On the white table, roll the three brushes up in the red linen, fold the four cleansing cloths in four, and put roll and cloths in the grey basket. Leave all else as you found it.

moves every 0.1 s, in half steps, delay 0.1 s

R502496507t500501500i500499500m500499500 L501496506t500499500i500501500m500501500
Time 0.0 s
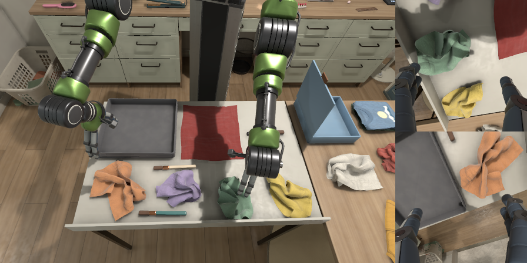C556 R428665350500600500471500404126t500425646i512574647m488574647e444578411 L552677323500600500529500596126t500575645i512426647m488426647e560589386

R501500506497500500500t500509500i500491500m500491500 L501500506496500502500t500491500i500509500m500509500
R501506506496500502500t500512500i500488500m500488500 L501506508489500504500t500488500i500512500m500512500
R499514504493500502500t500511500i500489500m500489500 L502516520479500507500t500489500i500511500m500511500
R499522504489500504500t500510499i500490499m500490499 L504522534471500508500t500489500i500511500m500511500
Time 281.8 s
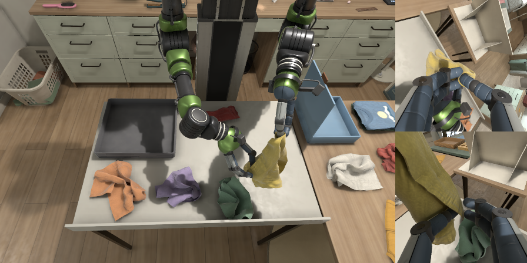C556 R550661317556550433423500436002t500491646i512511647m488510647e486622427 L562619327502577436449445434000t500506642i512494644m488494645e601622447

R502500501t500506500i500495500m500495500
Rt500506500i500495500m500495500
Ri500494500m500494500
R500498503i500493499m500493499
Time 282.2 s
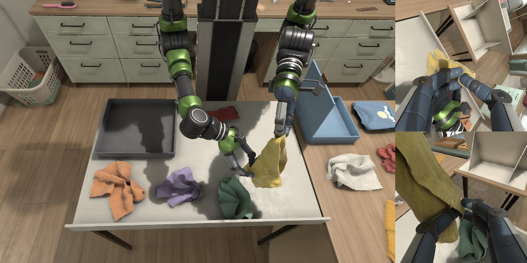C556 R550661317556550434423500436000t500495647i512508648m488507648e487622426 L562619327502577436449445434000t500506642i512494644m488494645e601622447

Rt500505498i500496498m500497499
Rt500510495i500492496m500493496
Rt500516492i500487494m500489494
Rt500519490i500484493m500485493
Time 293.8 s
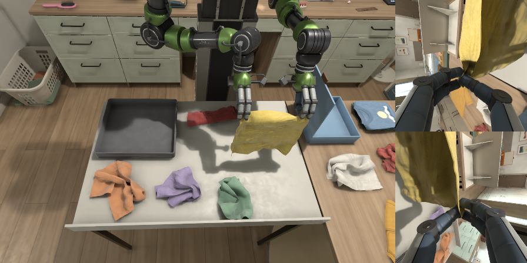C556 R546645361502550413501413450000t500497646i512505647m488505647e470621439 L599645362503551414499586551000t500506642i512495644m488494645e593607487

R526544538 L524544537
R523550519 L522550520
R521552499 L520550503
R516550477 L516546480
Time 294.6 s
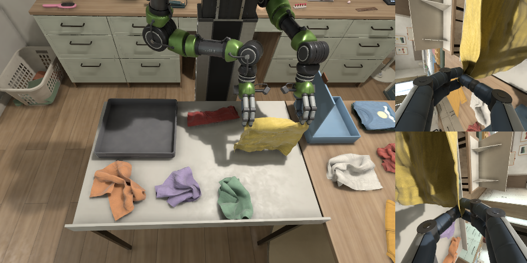C556 R553660361502550414502413450000t500497646i512505647m488505647e474622437 L605660363503550414499586550000t500506642i512495644m488494645e584608484

R503518438506500499500 L501518437507500501500
R501514437507500501500 L501516437507500501500
R501514437 L501514437507500501500
R501514437507500501500 L501516437507500501500
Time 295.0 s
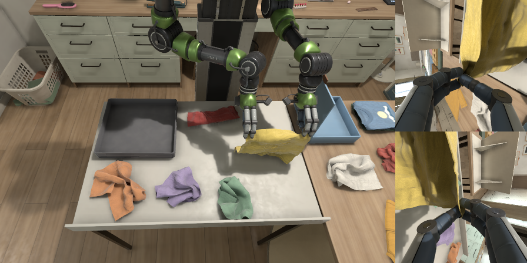C556 R553663351503553415502415447000t500497646i512505647m488505647e480622435 L606663353503554416498584554000t500506642i512495644m488494645e589614473

R501516437507500501500 L501516437507500501500
R503518438507500501500 L503518438507500501500
R502522440507500501500 L502522440507500501500
R502526443508500499500 L502526443507500501500
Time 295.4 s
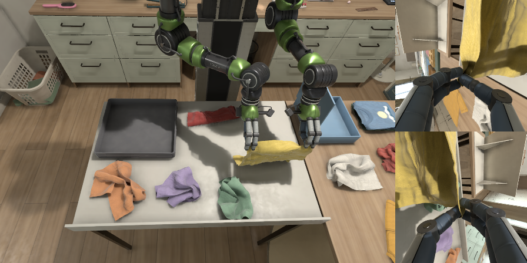C556 R554666342502556417502417444000t500497646i512505647m488505647e485623432 L606665343503556418498583556000t500506642i512495644m488494645e591618465

R501530444508500499500 L501530444508500499500
R502532446508500499500 L502532446508500499500
R501532447507500501500 L503534448510500500500
R501536450510500500500 L501536450510500500500
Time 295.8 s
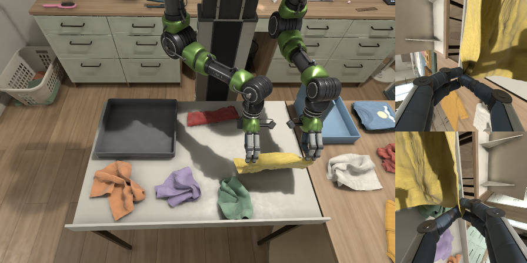C556 R554672331502560420502420440000t500497646i512505647m488505647e492622425 L607671333503561420498580561000t500506642i512495644m488494645e594621450

R502538453510500500500 L502538453510500500500
R502536456510500500500 L502536456510502500500
R503534461508500499500 L501534460510500500500
R499528469507500501500 L502528468
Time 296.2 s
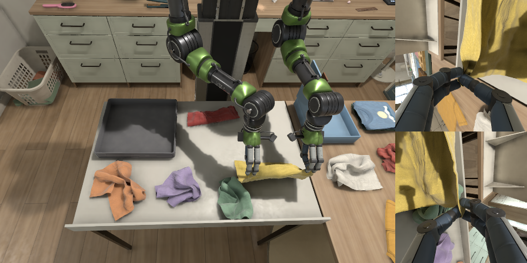C556 R555678323502564424502424436000t500497646i512505647m488505647e497621418 L607678325502565424498576565000t500506642i512495644m488494645e595622440

R500520477 L499522479506500499500
R500512487 L499512489
hold
hold
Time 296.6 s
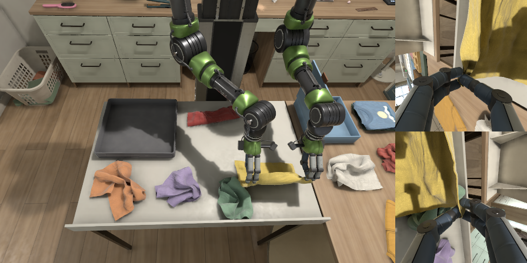C556 R555682319502566425502425434000t500497646i512505647m488505647e499620415 L607681321502567426498574567000t500506642i512495644m488494645e596623436

hold
hold
hold
R498504509503500500500 L501504506502500501500
R496510518506500499500 L500512513
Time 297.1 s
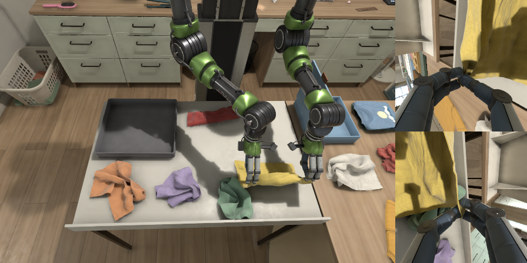C556 R555682319502566425502425434000t500497646i512505647m488505647e499620415 L607681321502567426498574567000t500506642i512495644m488494645e596623436

R496518530508500499500 L501520521504500501500
R496524537510500500500 L499526530507500501500
R496526543510500500500 L499528533507500501500
R495528545510500500500 L497528536507500501500
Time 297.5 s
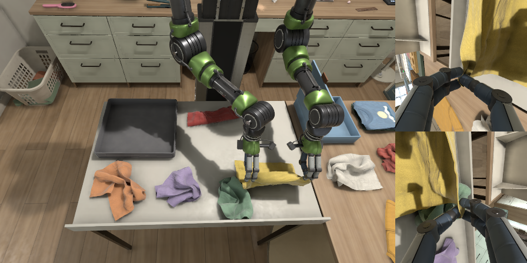C556 R555685323502570428502428430000t500497646i512505648m488505647e498620416 L608685324502569428498572569000t500506642i512495644m488494645e595623437

R497526546 L497528539507500501500
R495524547507500501500 L496526540507500501500
R497524549507498501500 L496524540508500499500
R495524547507500501500 L496526540
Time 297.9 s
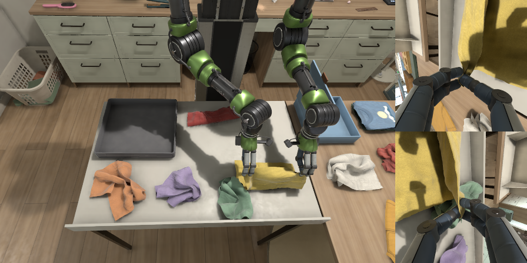C556 R554689331502573432502432427000t500497646i512506648m488505647e496621420 L607690330501572431498569572000t500506642i512495644m488494645e595622440

R497528546508500499500 L496528540508500499500
R495530545508500499500 L496530537507500501500
R496534543510500500500 L497532533510500500500
R496534540510500500500 L497534533510500500500
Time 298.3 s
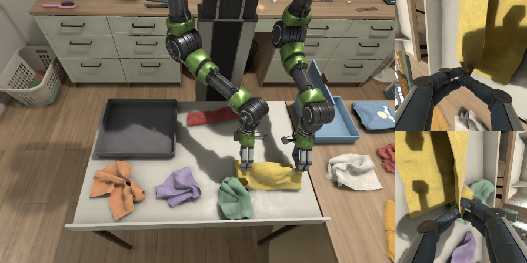C556 R554694338502576435502435424000t500497646i512506648m488505647e494622422 L607694336502575434498566575000t500506642i512495644m488494645e595622443

R497538536512500502500 L496538530513500500500
R497540533513500500500 L498540529513500500500
R498540529513498500500 L497540523513500500500
R500536526514500498500 L498536519513500500500
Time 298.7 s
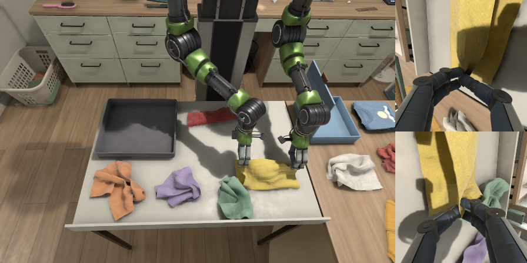C556 R553701344502580440502440420000t500497646i512506648m488505647e495622422 L606701341501580439498561579000t500506642i512495644m488494645e595622443

R501530518513500500500 L498528516513500500500
R500522513510500500500 L498522512510500500500
R499512507
hold
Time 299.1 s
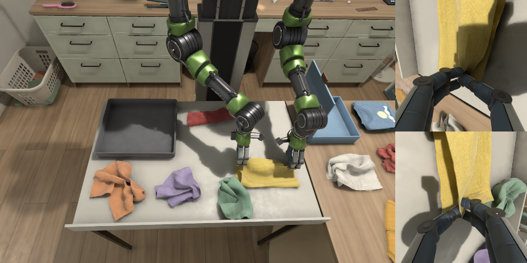C556 R554705346502583445502445417000t500497646i512506648m488505647e496621421 L606705343501583444498556583000t500506642i512495644m488494645e595622441

hold
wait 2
R499498504t500513492i500489494m500489494 L499498504t500494497i500504498m500505498
R499498507t500499497i500501497m500501498 L499498507t500504500i500495500m500496500
R498496512t500488499i500515500m500514500 L498498512t500515503i500485502m500486502
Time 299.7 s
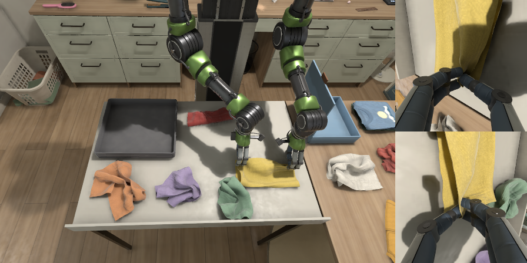C556 R554706347502584446502446416000t500497646i512506648m488505647e496621421 L606706343501584445498555584000t500506642i512494644m488494645e595622440

R497496513t500483500i500513499m500513499 L497496513t500519503i500482502m500483502
R499494514t500477501i500517500m500519500 L499494514
R499492514t500486501i500510500m500511500 L499492514
R500492513t500493500i500506500 L500492513
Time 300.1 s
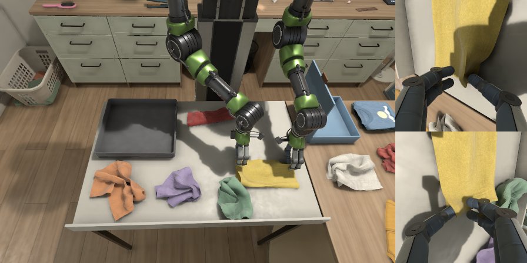C556 R553706349502584446503446416026t500478645i512521646m488521646e495622422 L606706345501584445498555584029t500524645i512478646m488478647e595622443

R498492512t500499500m500501500 L498492512
R498494509 L498492509
R498494506
R499496504 L499496504
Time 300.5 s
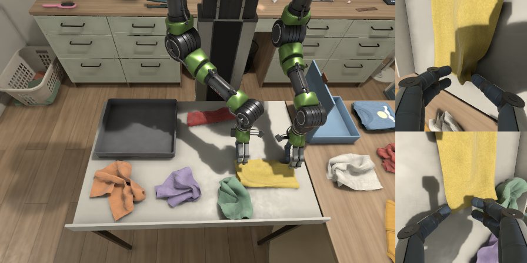C556 R553705350502584446502446416033t500474645i512524646m488524646e494622423 L606705347501584445498555584032t500525645i512476646m488477647e595622444

hold
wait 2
R499494507 L499494507
R497490513 L497490513
R498484522 L498482522
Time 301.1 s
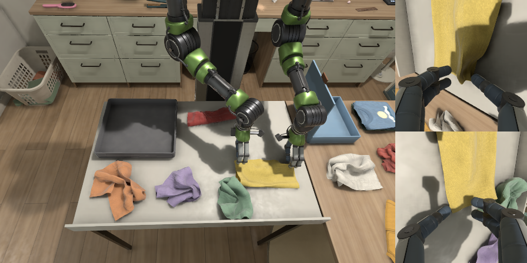C556 R553704351502584446502446416032t500474645i512524646m488524646e494622424 L606704347501584445498555584032t500525645i512476646m488476647e594622445

R497478526 L497478526
R500472526 L499472527
R499468524 L500468523
R498466519 L499464520
